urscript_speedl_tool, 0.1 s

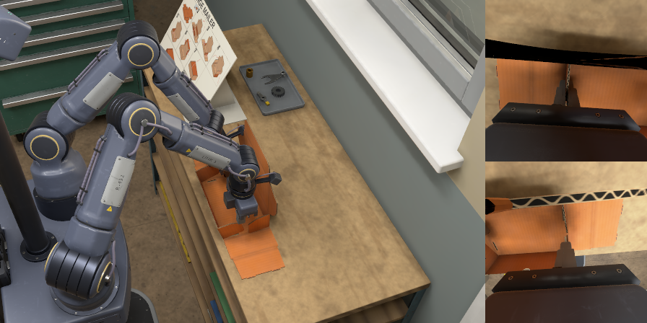R 34 1314 961, 0 100 0, 34 0 -94, 0. L -2 1374 1169, 23 97 8, 33 0 -94, 3. Base. Camera 2210, 2 75 66, 100 -3 0

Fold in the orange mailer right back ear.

speedl(in_tool([0.015, -0.001, 0.007, 0.00, 0.00, 0.00]), a=5) # right
rq_move(255) # right
speedl(in_tool([0.000, 0.000, 0.000, 0.00, 0.00, 0.00]), a=5) # left
rq_move(245) # left
set_base([0.000, 0.000, 0.00])
